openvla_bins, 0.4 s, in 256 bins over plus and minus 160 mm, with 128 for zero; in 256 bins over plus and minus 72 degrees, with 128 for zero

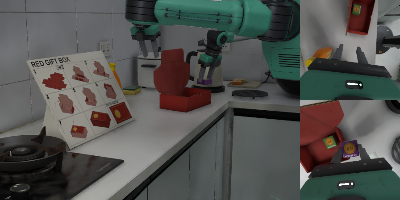R 254 -98 1947, -21 89 41, 73 -13 67, 51. L 3 -186 1696, 23 85 48, 82 10 -57, 44. Base. Camera 400, 0 -98 -20

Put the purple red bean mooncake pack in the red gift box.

59 143 71 128 115 125 111 128 128 128 128 128 128 102 128 128 128
